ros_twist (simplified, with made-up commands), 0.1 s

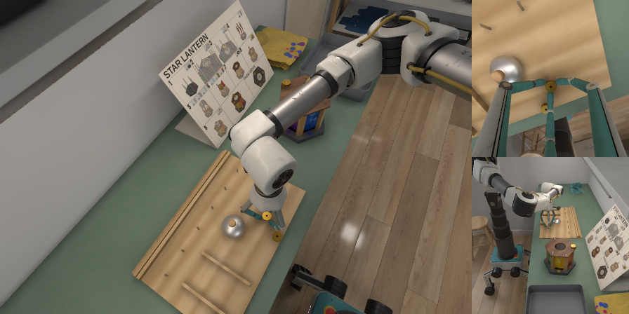R 401 -140 20, 0 0 -100, -83 -56 0, 25, tips 0 -18 200, 17 10 200, -17 10 199. Base. Camera 312 67 706, 33 -41 -85, -86 -51 -8

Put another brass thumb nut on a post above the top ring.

twist: {linear: {x: 0.000, y: 0.000, z: 0.000}, angular: {x: 0.00, y: 0.00, z: 0.00}}
gripper: {position: 0.007}
thumb: {thumb_x: 0.000, thumb_y: 0.014, thumb_z: 0.000}
index: {index_x: 0.000, index_y: 0.000, index_z: 0.000}
middle: {middle_x: 0.000, middle_y: 0.000, middle_z: 0.000}
cmd_vel: {linear: {x: 0.000, y: 0.000}, angular: {z: 0.00}}
